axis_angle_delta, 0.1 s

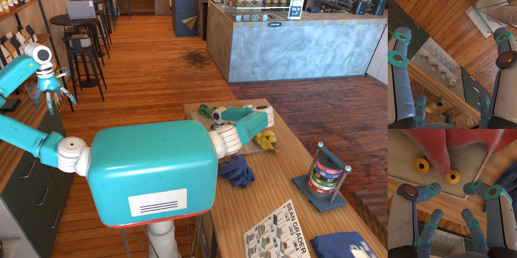R 461 -390 90, 0 0 -100, -94 34 0, 44, tips 0 -29 123, 29 0 123, 0 29 123, -29 0 123. L 333 374 522, 0 0 -100, 0 -100 0, 126, tips 0 73 123, 73 0 123, 0 -73 123, -73 0 123. Base. Camera -685 9 1073, 79 -17 -59, -20 -98 2

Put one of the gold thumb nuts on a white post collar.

right position: 0.0 -0.2 -0.6; gripper: 4.4; thumb: 0.0 -0.1 0.0; index: 0.0 0.0 0.0; middle: 0.0 0.0 0.0; ring: 0.0 0.0 0.0
left position: 0.0 0.0 0.0
